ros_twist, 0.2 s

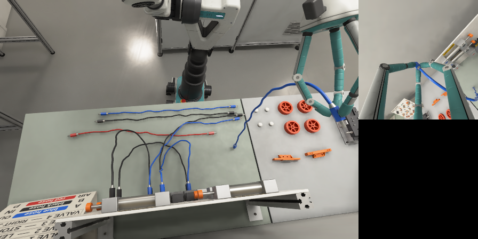R 631 170 598, 81 28 -51, -49 -16 -86, 8, tips 0 -14 198, 8 6 198, -6 4 197. Base. Camera 797 -125 904, -38 3 -93, -6 100 6

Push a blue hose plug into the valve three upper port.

twist: {linear: {x: -0.027, y: -0.194, z: -0.140}, angular: {x: -0.01, y: 0.10, z: -0.25}}
gripper: {position: 0.053}
thumb: {thumb_x: 0.000, thumb_y: 0.000, thumb_z: 0.000}
index: {index_x: 0.000, index_y: 0.000, index_z: 0.000}
middle: {middle_x: 0.000, middle_y: 0.000, middle_z: 0.000}
cmd_vel: {linear: {x: 0.000, y: 0.000}, angular: {z: 0.00}}
